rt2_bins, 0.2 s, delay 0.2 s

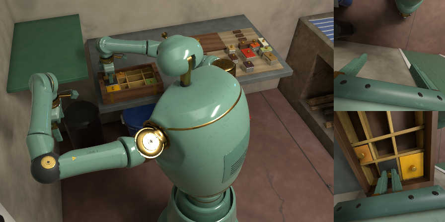R 652 -74 73, 0 1 -100, -82 58 0, 12. L 455 348 228, 0 0 -100, -76 65 0, 110. Base. Camera -369 694 1124, 45 -53 -72, -77 -63 -2

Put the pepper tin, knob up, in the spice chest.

0 128 128 128 128 128 128 193 128 128 128 128 128 128 0 128 128 128
